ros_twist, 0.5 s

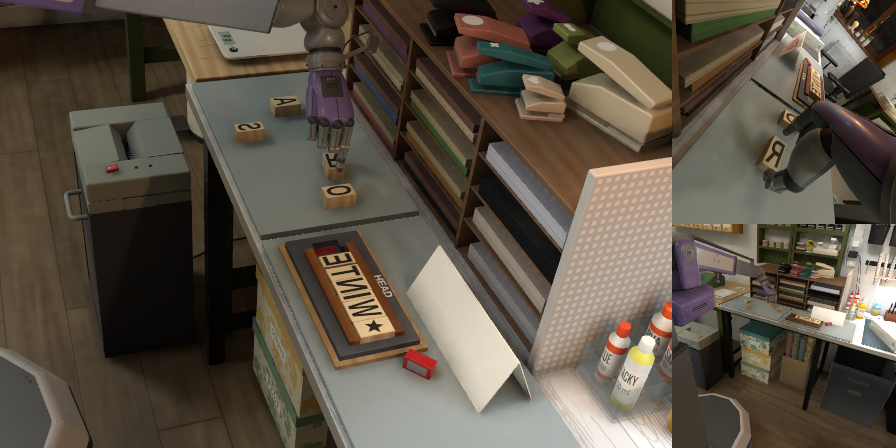R 740 -171 803, 0 0 -100, -30 -95 0, 35, tips 16 11 122, 15 84 123, 6 36 86, -9 31 78, -18 32 70. Base. Camera 75 -1214 1613, 43 66 -61, 87 -49 8

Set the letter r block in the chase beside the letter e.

twist: {linear: {x: 0.000, y: 0.000, z: -0.024}, angular: {x: 0.01, y: 0.00, z: -0.01}}
gripper: {position: 0.032}
thumb: {thumb_x: 0.000, thumb_y: 0.006, thumb_z: 0.000}
index: {index_x: 0.000, index_y: -0.006, index_z: 0.000}
middle: {middle_x: 0.000, middle_y: 0.000, middle_z: 0.000}
ring: {ring_x: 0.000, ring_y: 0.000, ring_z: 0.000}
little: {little_x: 0.000, little_y: 0.000, little_z: 0.000}
cmd_vel: {linear: {x: 0.000, y: 0.000}, angular: {z: 0.000}}
